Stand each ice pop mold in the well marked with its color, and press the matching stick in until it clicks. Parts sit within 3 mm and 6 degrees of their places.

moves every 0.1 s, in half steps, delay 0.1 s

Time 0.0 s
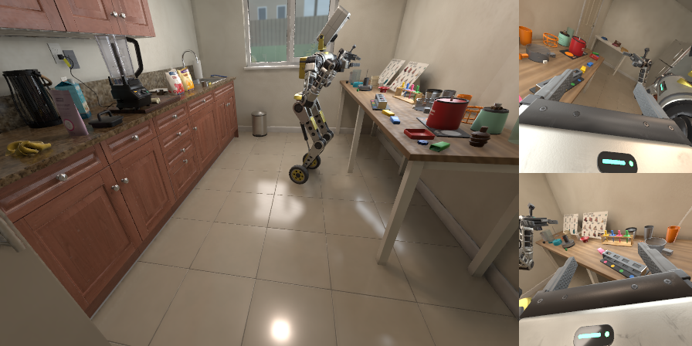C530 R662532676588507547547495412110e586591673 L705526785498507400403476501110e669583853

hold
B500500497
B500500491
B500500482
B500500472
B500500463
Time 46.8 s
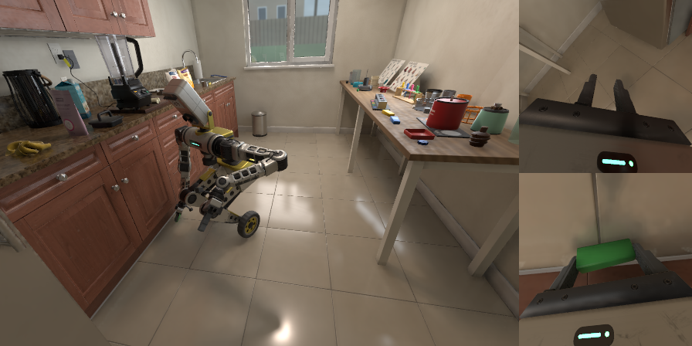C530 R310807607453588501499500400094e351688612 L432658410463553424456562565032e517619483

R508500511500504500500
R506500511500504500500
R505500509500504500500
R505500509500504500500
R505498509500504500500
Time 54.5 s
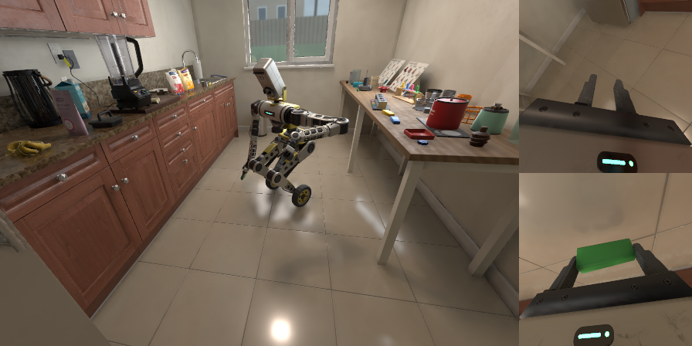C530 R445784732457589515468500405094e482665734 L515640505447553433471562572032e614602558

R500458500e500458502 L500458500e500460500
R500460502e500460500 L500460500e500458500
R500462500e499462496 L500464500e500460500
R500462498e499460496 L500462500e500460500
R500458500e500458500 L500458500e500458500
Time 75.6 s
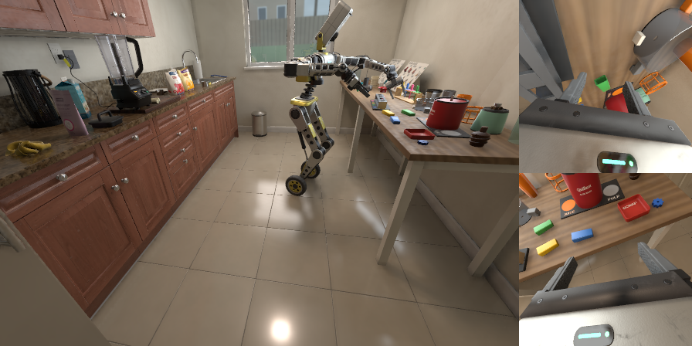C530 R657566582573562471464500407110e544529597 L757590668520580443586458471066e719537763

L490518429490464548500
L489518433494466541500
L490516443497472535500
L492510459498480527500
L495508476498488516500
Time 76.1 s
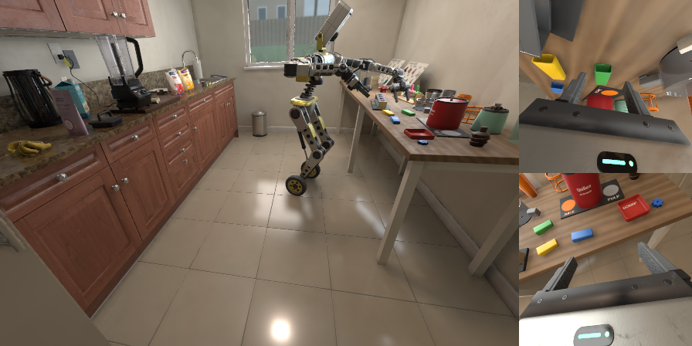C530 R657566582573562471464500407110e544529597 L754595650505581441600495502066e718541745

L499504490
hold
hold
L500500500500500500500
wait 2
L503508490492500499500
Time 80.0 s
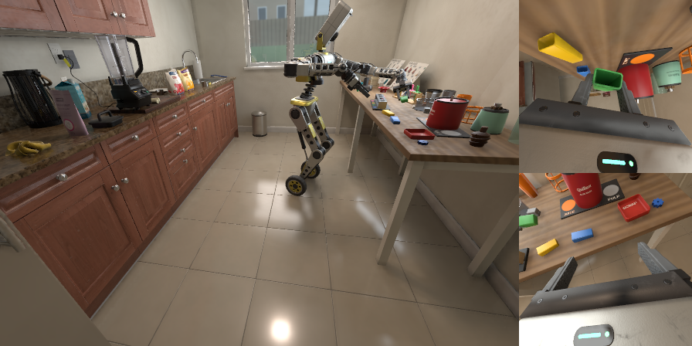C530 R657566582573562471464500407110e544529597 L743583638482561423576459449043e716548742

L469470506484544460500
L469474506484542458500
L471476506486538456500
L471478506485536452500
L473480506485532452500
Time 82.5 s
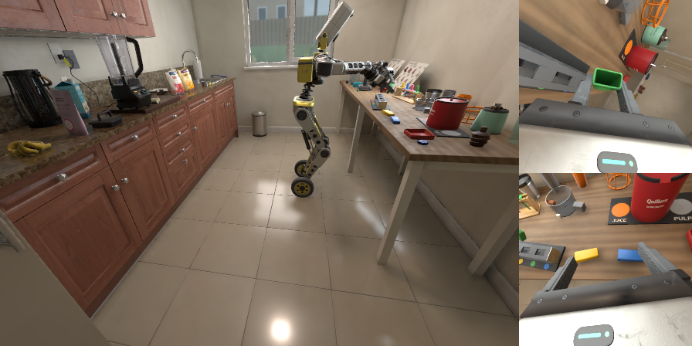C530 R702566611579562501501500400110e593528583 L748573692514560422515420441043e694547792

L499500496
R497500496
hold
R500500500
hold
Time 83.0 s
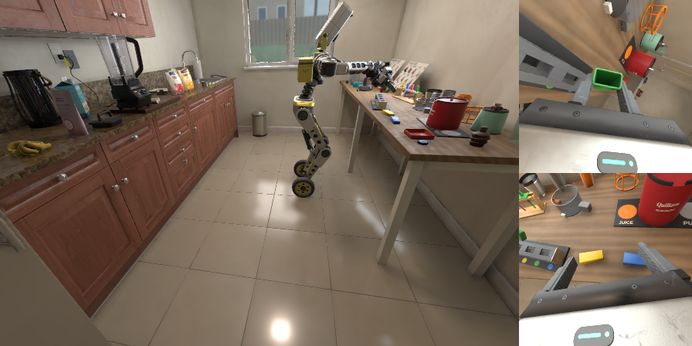C530 R703566613579562502503500400110e594529583 L748573694515561422516421441043e694547792

hold
hold
L496500499501504494500
L489498495504508485500
L483498494508512473500
L479496493513516460500
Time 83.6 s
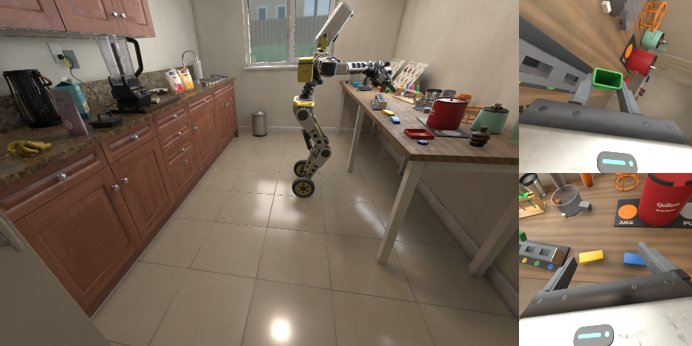C530 R703566613579562502503500400110e594529583 L747573693517561423507421439043e693546793

L477494491520516453500
L479492491527512450500
L479496493534506451500
L481498497538502452500
L484500498545498458500
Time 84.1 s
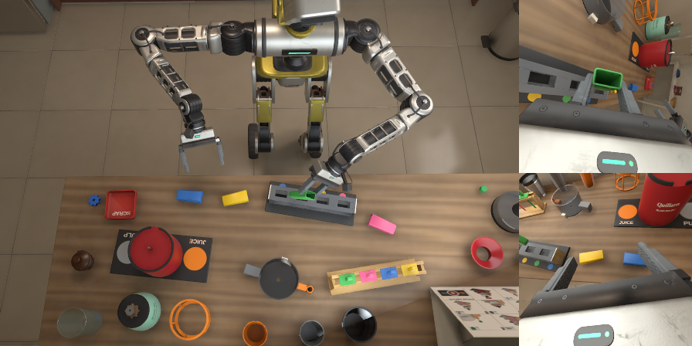C570 R449824371517562423402500478110e399787473 L534830349445567451418445517043e625799414

L499502514475494447500
L501504514483494447500
L503506514491494449500
L503504510496494462500
L502502506499496478500
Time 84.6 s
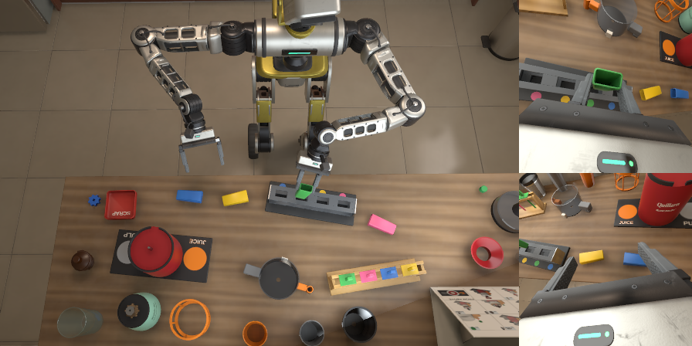C570 R449825371517562423402500478110e399787473 L534831354484575436402495519043e613791406

L502502502501498490500
hold
hold
hold
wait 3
L498508500498500502500
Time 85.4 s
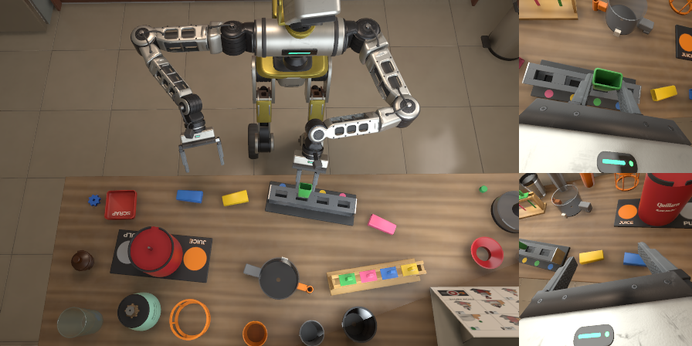C570 R449824371517562423402500478110e399787473 L534832354488576436402500518043e611790405

L496518500
L498528500500500502500
L500532498
L500526498
L500516500
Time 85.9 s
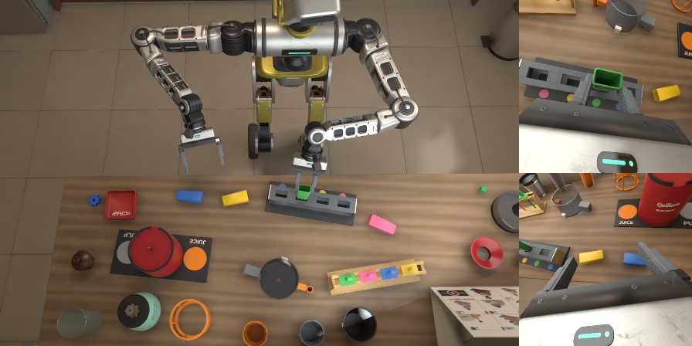C570 R449824371517562423402500478110e399787473 L534838354487576436402498518043e611794406

L500508502
hold
hold
L500514500e500500500
L500530500
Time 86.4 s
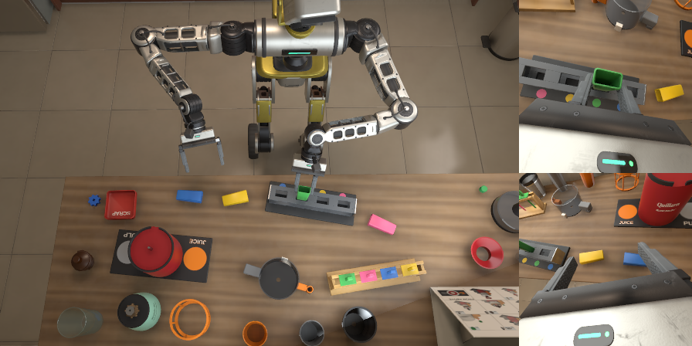C570 R449824371517562423402500478110e399787473 L534840354487576436402498518043e611795406

L500540500
L500546500
L500536500
L500522500
hold
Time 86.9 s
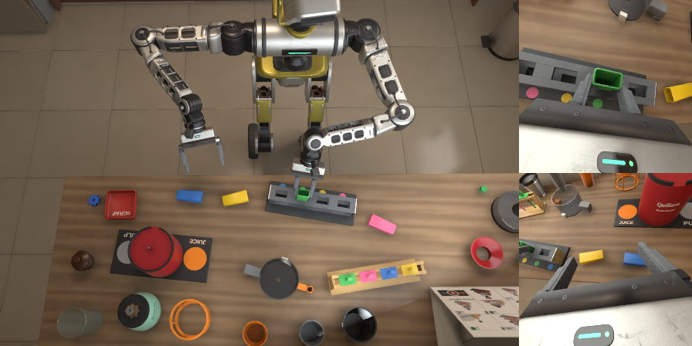C570 R449825371517562423402500478110e399787473 L534850354487576436402499518043e610800406

L500502500
hold
hold
L500500500500500500515
hold
hold
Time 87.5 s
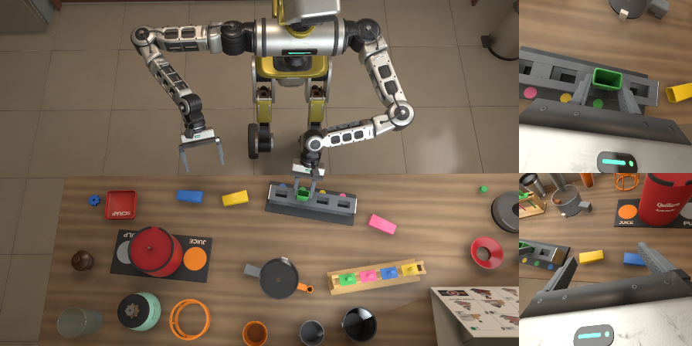C570 R449825371517562423402500478110e399787473 L534850354487576436402499518058e610800406

hold
L500496502
L502488508
L505470520
L510452535500502498500
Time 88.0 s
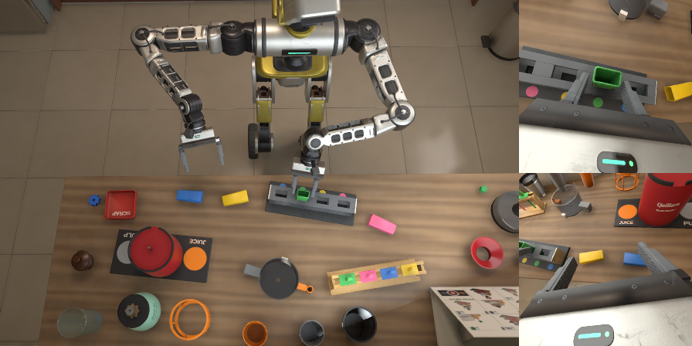C570 R449825371517562423402500478110e399787473 L534847356487576436402498518058e611799407

L530444530501512490500
L566446506503528478500e565444524
L589458485506538468508e572440532
L596472473506544462500
L590484469504546458500
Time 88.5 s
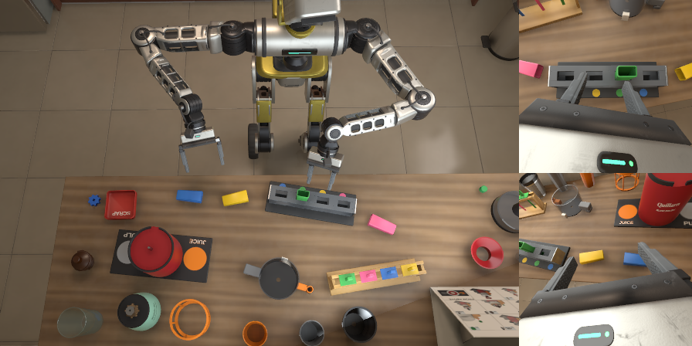C570 R449825371517562423402500478110e399788473 L555834356489581442415522548066e626786413

L584490468504544456500
L576500468504542456500
L570506468506542454500
L564512469508542454500
L560516471510542454500
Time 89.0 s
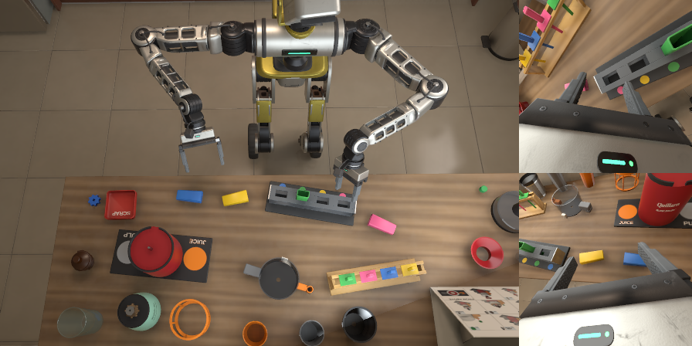C570 R449824371517562423402500478110e399788473 L573835348500586449451545575066e631781417

L554522473514540455500
L548526473516540455500e475486483
L543530476520540457500
L539532478524540459500
L535534480528540461500
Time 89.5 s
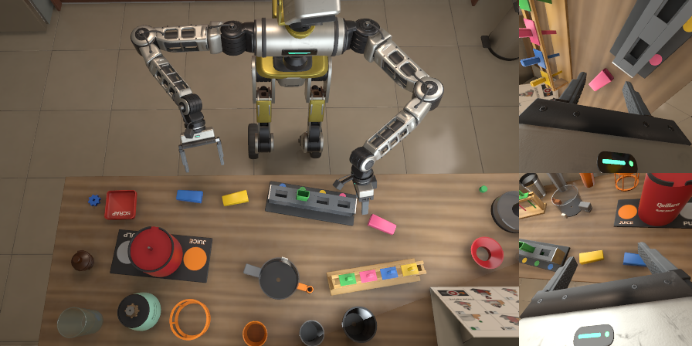C570 R449824371517562423402500478110e399787473 L586843341520590462502539592066e625779413

L529536482532538466500
L525534485536536472500
L523530489533532478500
L517522491527526483500
L510514495519518491500
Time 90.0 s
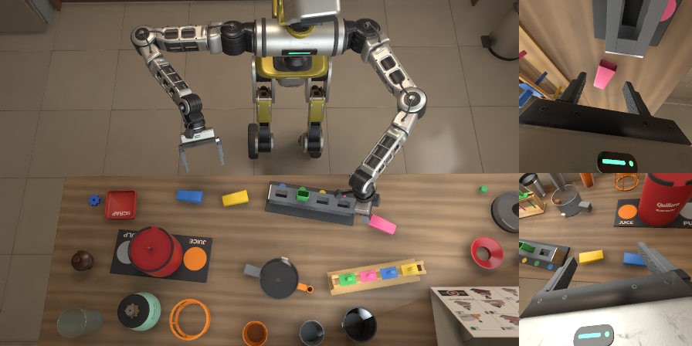C570 R449824371517562423402500478110e399787473 L593851337533592481538505592066e613783406

L504506498510508497500
L502502500504502498500
L500500498
hold
hold
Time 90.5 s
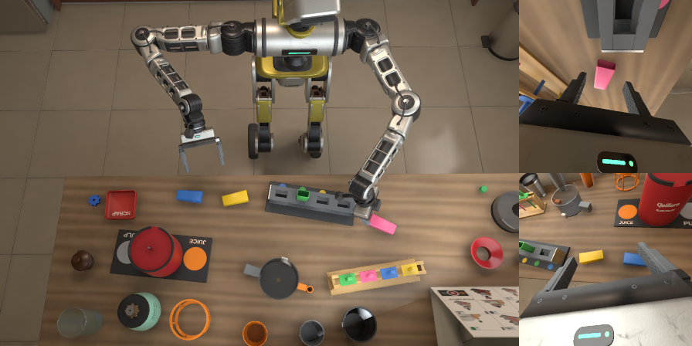C570 R449824371517562423402500478110e399787473 L593852337534593485542500591066e611783405

hold
L506510496
L514524493500502500500
L527542489
L533554486
L531556486
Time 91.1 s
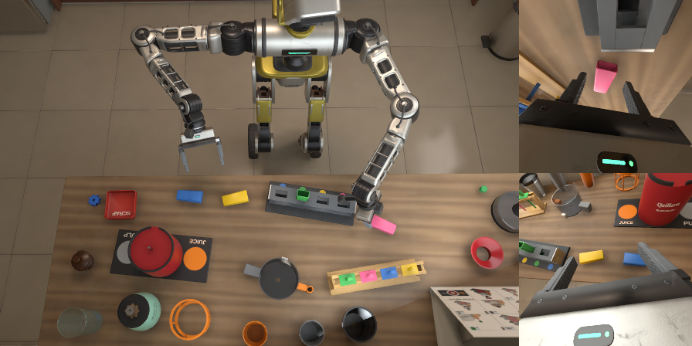C570 R449824371517562423402500478110e399787473 L599860335534593484542500591066e610789405

L525550487
L517534491498500500500
L508518496
L504506498
hold
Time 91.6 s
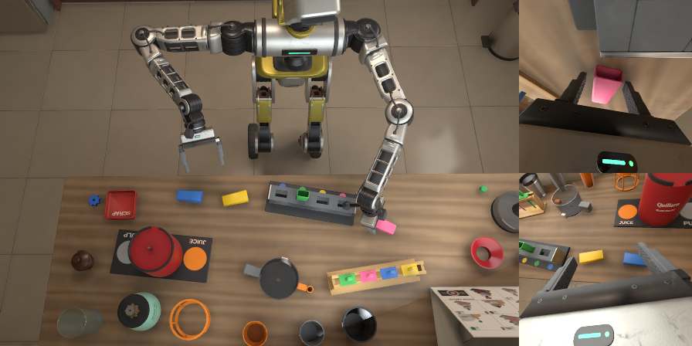C570 R449824371517562423402500478110e399787473 L603869333534593484542500591066e609794405

hold
L498500500500500500471
hold
hold
hold
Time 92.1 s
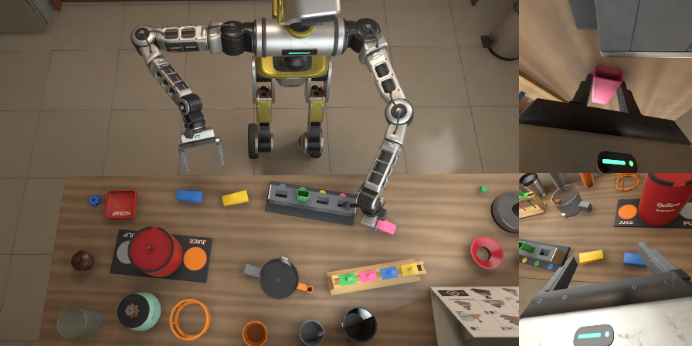C570 R449824371517562423402500478110e399787473 L603869332534593484542500591042e609794405

hold
L500500500500500500494
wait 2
L500492500
L500480500
L502466498494504498500
L502456496484508497500
L503450490464516498500
L499446486450522505500
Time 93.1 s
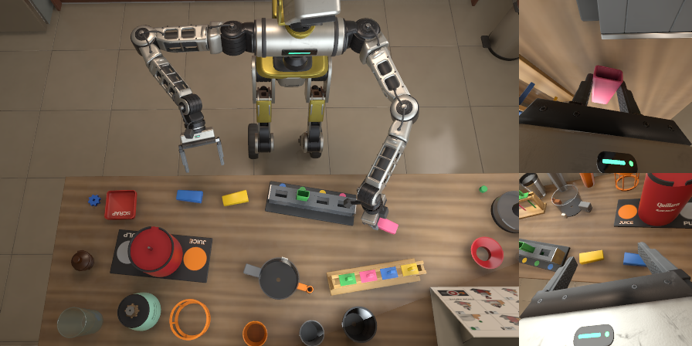C570 R449825371517562423402500478110e399787473 L603860332535590473547508588042e618787408

L495448488447524517500
L490450491450524529500
L488452493458524540500
L486454495467522546500
L486458499475520551500
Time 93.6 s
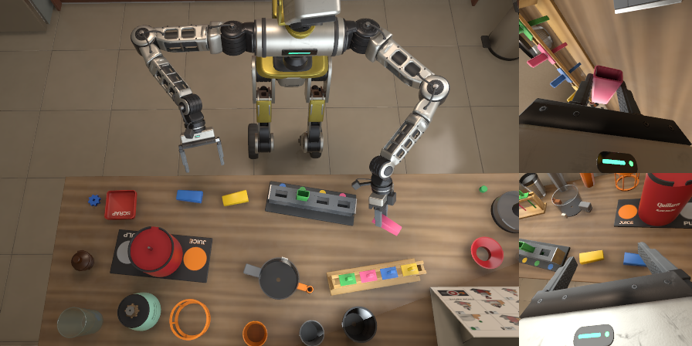C570 R449824371517561423402500478110e399787473 L601846329504572431554557562042e640784425

L484460503483520553500
Re500500500 L484466505491518548500e524492533
L484472505496512540500e513492519
L486476505500510536500e509510517
L481480509504510538500e511532517
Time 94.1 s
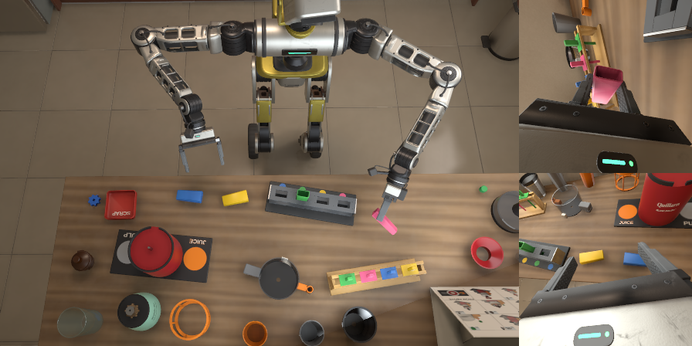C570 R449825371517562423402500478110e399787473 L596837330464557426531582548042e647785433

L475480513508512542500e509548517
L469480514514512545500e503554512
L465480518519510549500e498546504
L459484522525510553500
L457484522531506554500
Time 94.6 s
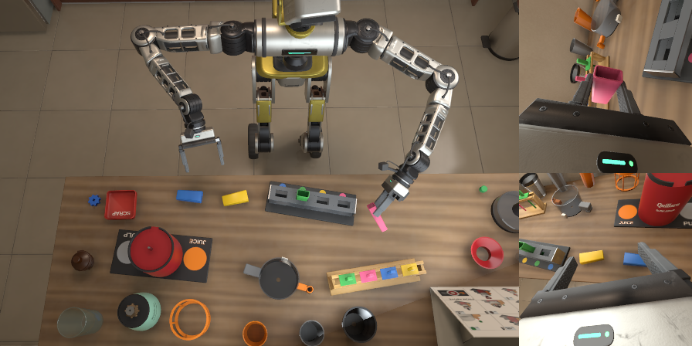C570 R449825371517562423402500478110e399787473 L589831334436543437499582557042e647798436

L457486522535500550500
L457488524538494546500
L461494524540486542500
L465496524538478536500
L469498522536470532500
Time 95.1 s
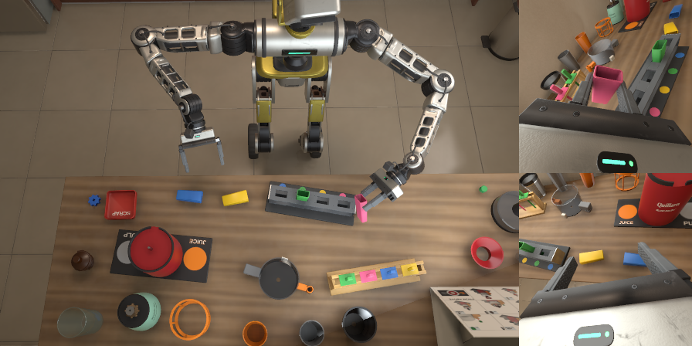C570 R449824371517562423402500478110e399787473 L576828341423531444460546579042e647800437

L475500519533464528500e513460511
L479502517527460521500
L485504515521460517500
Re498500500 L489504515517460515500e493434484
L495506514517456513500e483442477
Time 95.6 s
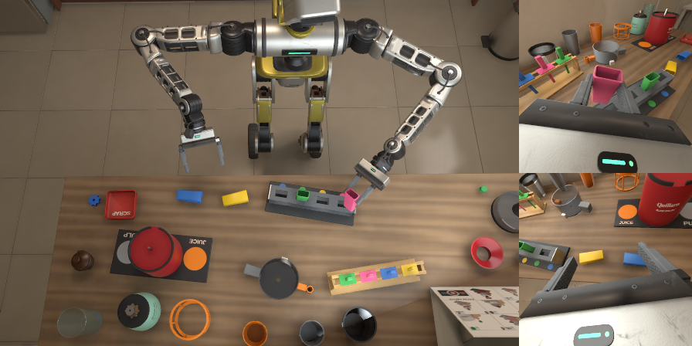C570 R449825371517562423402500478110e399787473 L571829345439531427429517568042e648785436

L499510514518450509500
L501514514518446509500
L503514514514450507500e472494464
L505510512510458505500
L506506508508470502500
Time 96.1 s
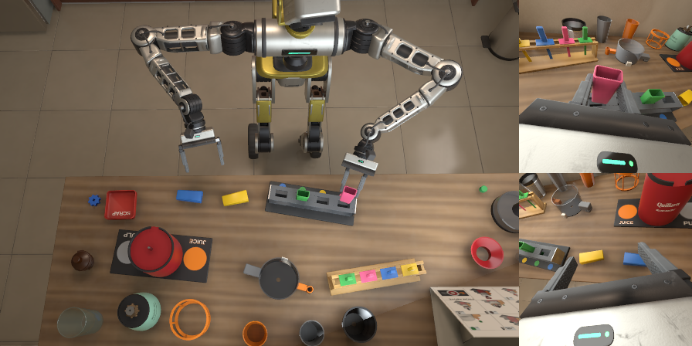C570 R449824371517562423402500478110e399787473 L571832349473539412405502530042e642779428

L502504504504482502500
hold
L500500500500498500500
hold
hold
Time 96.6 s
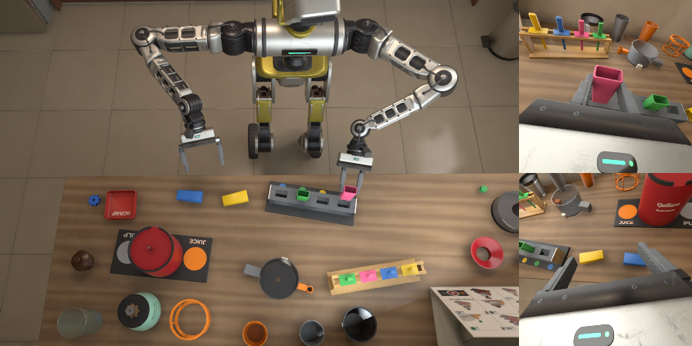C570 R449825371517562423402500478110e399787473 L571832350483541410402500518042e640779426

hold
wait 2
L500502494
L499504486
L497510480498500500500
L497516480
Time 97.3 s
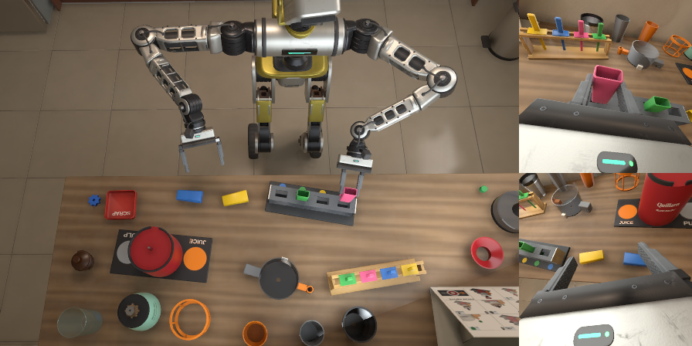C570 R449824371517562423402500478110e399787473 L571833348483540410402500518042e639779424

L499518488
L498518496
L500518500
L500516500
L500512500
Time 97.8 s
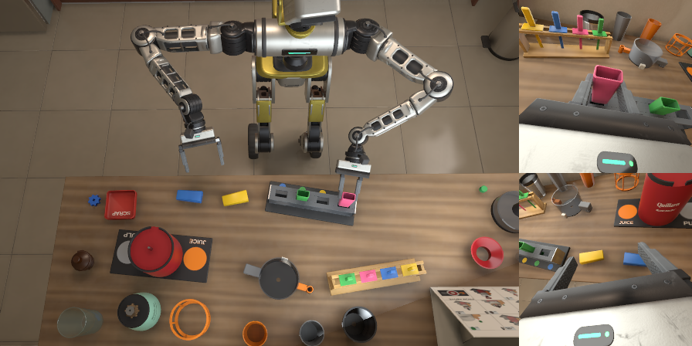C570 R449824371517562423402500478110e399787473 L571838346483540410402500518042e638783423

L500508500
hold
hold
hold
L500514500
L500530500
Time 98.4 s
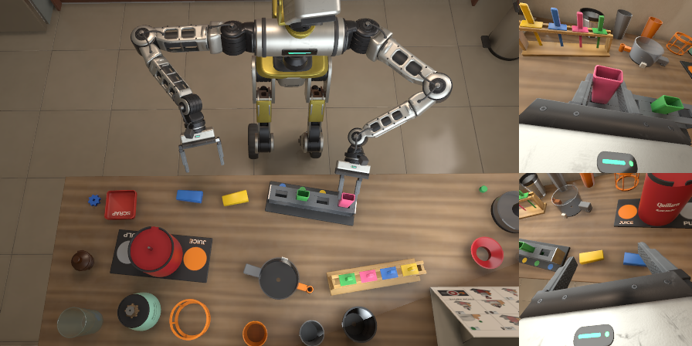C570 R449824371517562423402500478110e399787473 L571841346484540410402501518042e637784422

L500542500
L500546500
L500536500
L500522500
hold
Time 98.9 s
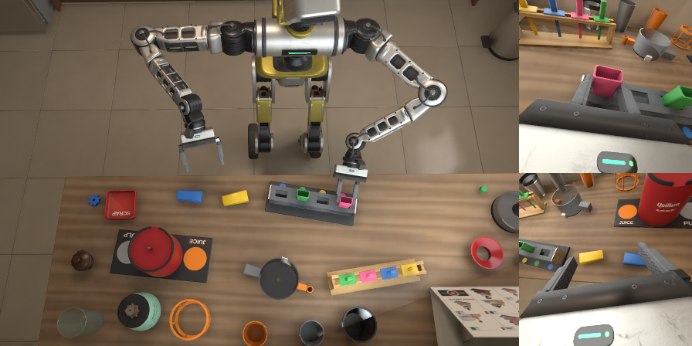C570 R449825371517562423402500478110e399787473 L571850346484540410402501518042e636790421

L500502502
hold
hold
L500500500500500500516
hold
hold
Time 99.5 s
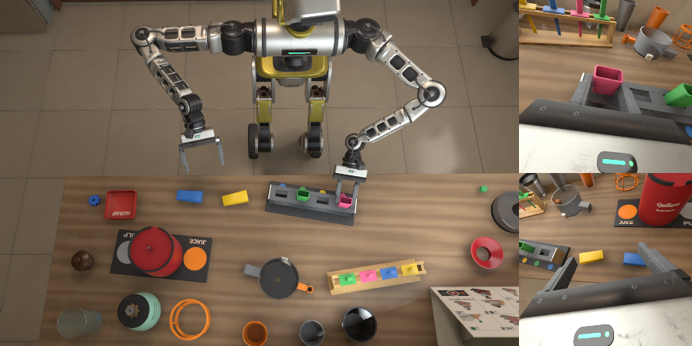C570 R449825371517562423402500478110e399787473 L571851346483540410402501518058e636791421

L500500500
L500500502
L503494510
L505488520
L506482532
L508478542502498504500e521480519
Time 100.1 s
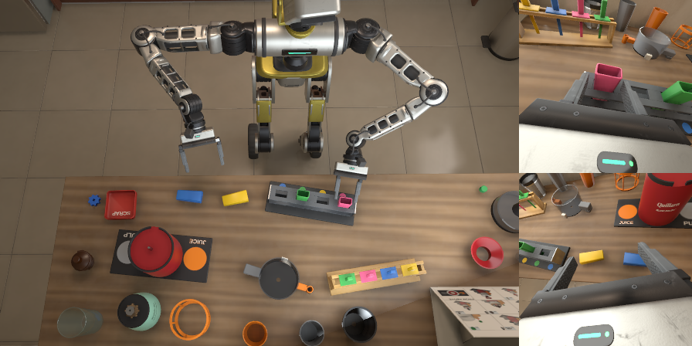C570 R449825371517562423402500478110e399787473 L572848351483540410402501518058e638789423

L508478542513486523500e521484521
L504484536524476543508
L502490528527472552500
L499490524525470549500
L495490524525470547500
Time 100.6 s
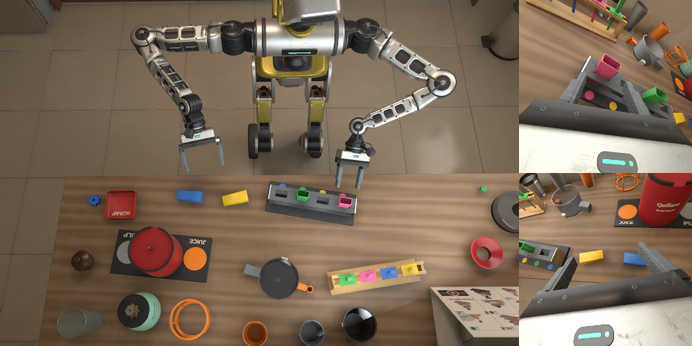C570 R449824371517562423402500478110e399787473 L573844360485551415407463494066e643788429

L493490524525470547500
L491490522523468547500
L485488521523468547500
L479488519524468545500e496494494
L477488519524468545500
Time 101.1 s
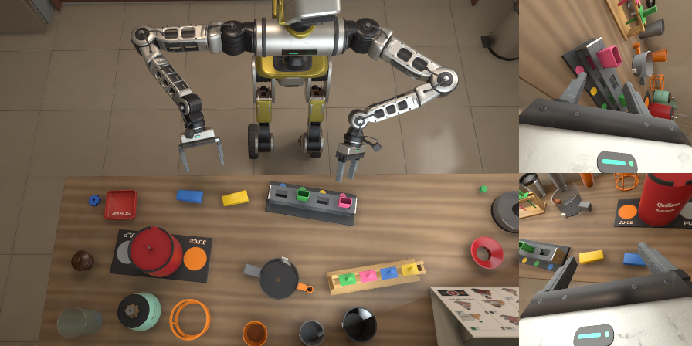C570 R449825371517562423402500478110e399787473 L569841366484563424439433458066e644788430

L471488514524468545500
L468490508524468543500
L466492500524470539500
L468496498520472535500
L476498497515480525500
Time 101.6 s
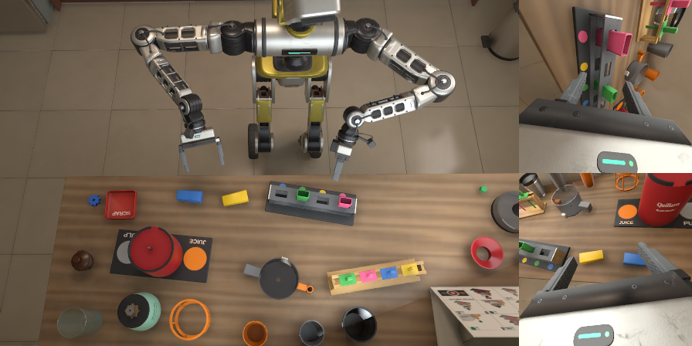C570 R449825371517562423402500478110e399787473 L561838368479571433485430431066e641789426

L486500495509490515500
L494500498504496506500
hold
hold
hold
B500500497
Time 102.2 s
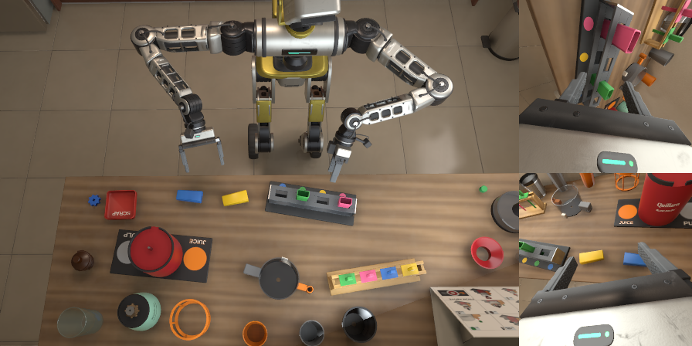C570 R449824371517562423402500478110e399787473 L559838368477572435493432427066e640790425

B500500489
B500500478
R498500500 B500500467
R498500502 L498500500 B500500457
R498500502 B500500448
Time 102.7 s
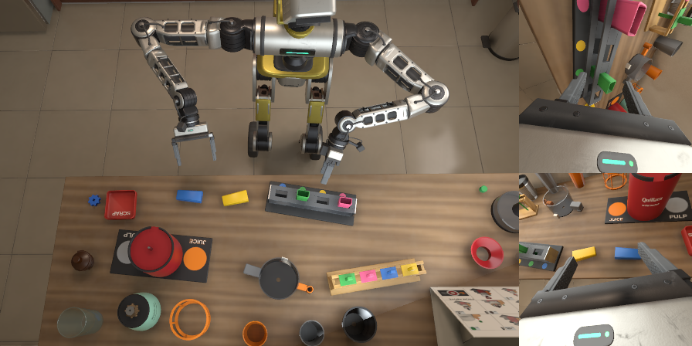C570 R438824379509562422401500488110e398787486 L547838365471572437486432428066e633790414

L498500500 B500500440
B500500433
B500500428
L498498500 B500500425
R500500502 B500500423
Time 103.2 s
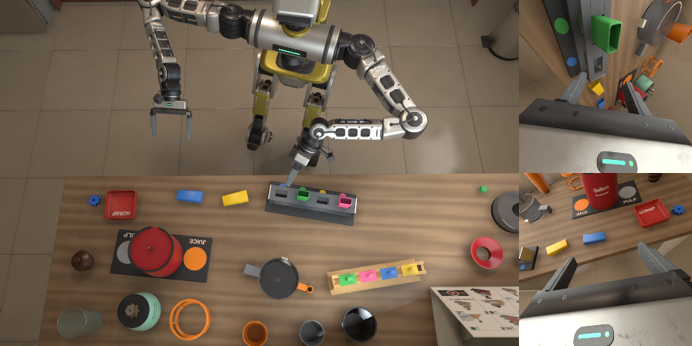C570 R413824407489562422401500514110e403787520 L514838365456572447467432434066e610790389

L500500500 B500500423
B500500426
B500500430
B500500435
B500500441
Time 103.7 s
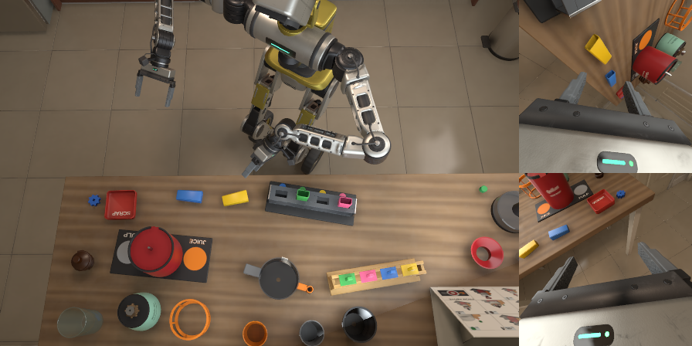C570 R394825446466561429410500543110e417787554 L478838375442572463449432447066e580790371

R500500498 B500500450
B500500460
L502500498 B500500470
B500500480
R500500498
